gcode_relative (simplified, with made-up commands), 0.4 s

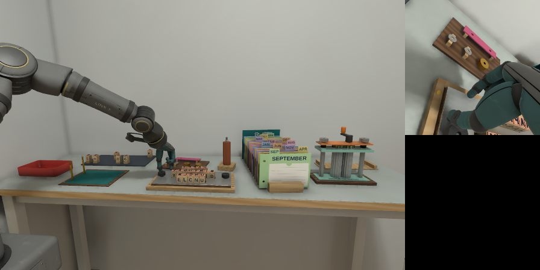R 513 -242 35, 0 0 -100, 91 -40 0, 18, tips 21 18 104, 13 61 105, 5 36 61. Base. Camera -205 -464 292, 97 13 -18, 12 -99 -2

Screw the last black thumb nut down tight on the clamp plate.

G91 G1 X-16.9 Y-7.4 Z0.5 A0.0 B0.0 C0.0 S12.7
M100 (thumb) -4.5 -0.1 -0.1
